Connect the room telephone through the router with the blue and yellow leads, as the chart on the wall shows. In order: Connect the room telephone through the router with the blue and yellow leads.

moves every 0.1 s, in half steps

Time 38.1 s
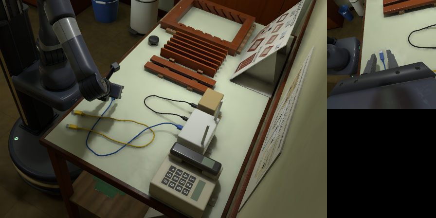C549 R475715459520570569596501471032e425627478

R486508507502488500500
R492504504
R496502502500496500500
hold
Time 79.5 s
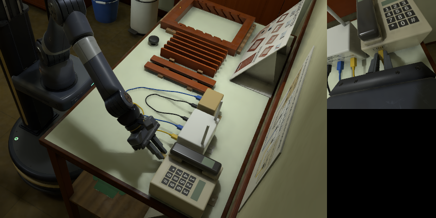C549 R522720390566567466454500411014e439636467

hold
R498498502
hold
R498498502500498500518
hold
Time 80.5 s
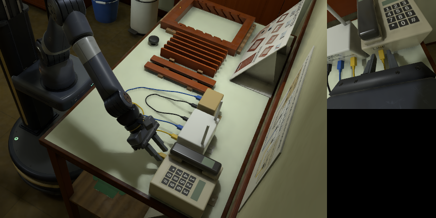C549 R522720391566567466454500411032e439636467

R486474507500500498506
R475456514
R461442520500500500535
R444438527
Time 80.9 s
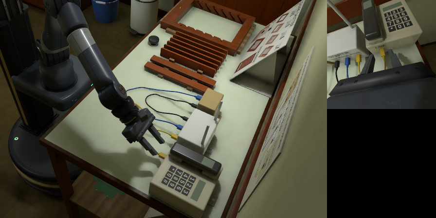C549 R517712393567566466454500411047e433632472

R436440532500500500540
R436446534500500500536
R444452529500500500540
R455462523
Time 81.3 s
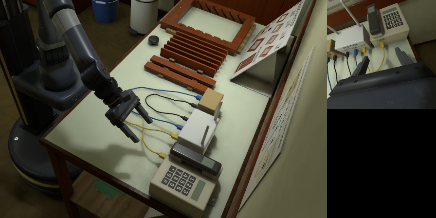C549 R503700400567566466454500411083e422625484

R463470518500500500527
R475482514
R486488507
R494494502
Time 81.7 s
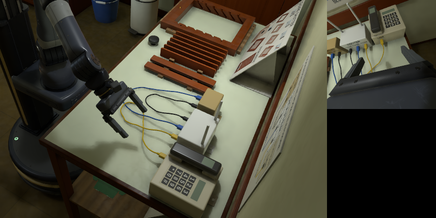C549 R498695403567566466454500411110e418623489

hold
hold
hold
hold
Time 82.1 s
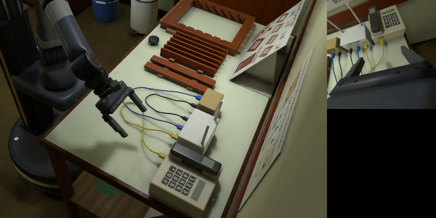C549 R498695403567566466454500411110e418623489

hold
hold
hold
hold
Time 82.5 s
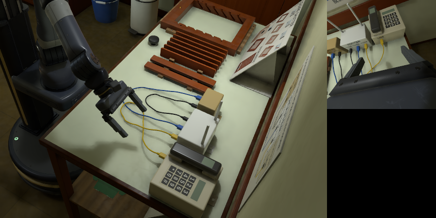C549 R498695403567566466454500411110e418623489

done
